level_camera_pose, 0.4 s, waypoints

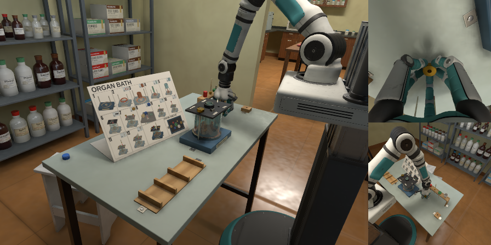R 223 510 1209, 0 100 0, -87 0 49, 24, tips 0 -20 146, 18 -6 146, 11 16 146, -12 16 146, -19 -7 145. Base. Camera 552, 2 43 90, 100 -5 0
R556628552500600500413500549024t500500500i500500500m500500500r500500500l500500500 B500500500

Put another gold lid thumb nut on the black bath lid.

R555602552500600500405500531009t500509495i488504493m494489493r507490493l512504493
